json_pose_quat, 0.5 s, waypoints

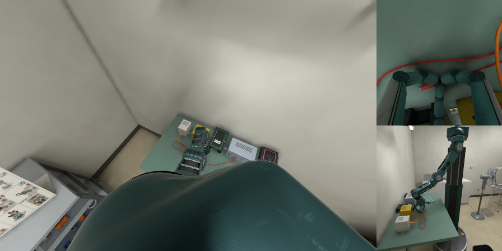R 284 -324 -3, 4 -6 -100, 92 -39 6, 9, tips 0 -12 135, 11 6 136, -11 7 137. Base. Head -38 57. Camera 84 -42 896, 43 -33 -84, -61 -79 0
{"arm": {"position": [0.284, -0.324, -0.003], "rotation": [0.037, 0.833, 0.552, 0.001], "gripper": 0.009, "thumb": [0.000, -0.012, 0.135], "index": [0.011, 0.006, 0.136], "middle": [-0.011, 0.007, 0.137]}, "base": [0.000, 0.000, 0.000], "head": [-0.662, 0.995]}

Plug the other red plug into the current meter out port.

{"arm": {"position": [0.283, -0.324, -0.005], "gripper": 0.000, "thumb": [0.000, -0.010, 0.134], "index": [0.006, 0.003, 0.133], "middle": [-0.006, 0.004, 0.133]}, "base": [0.000, 0.000, 0.001]}
